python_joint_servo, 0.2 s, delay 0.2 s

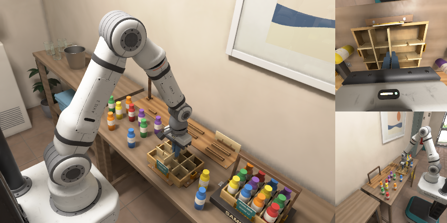R joints 10 24 127 0 28 -11, 464 -72 66, 1 0 -100, -2 100 0, 3. Torso joints 512. Base. Camera -86 -542 793, 58 57 -58, 73 -69 6
arm.servo_j([0.177, 0.416, 2.225, 0.006, 0.486, -0.198])
arm.gripper.move(0.003)
torso.move(0.512)
base.move(0.000, 0.000, 0.000)

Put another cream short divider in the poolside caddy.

arm.servo_j([0.177, 0.439, 2.227, 0.007, 0.461, -0.198])
arm.gripper.move(0.000)
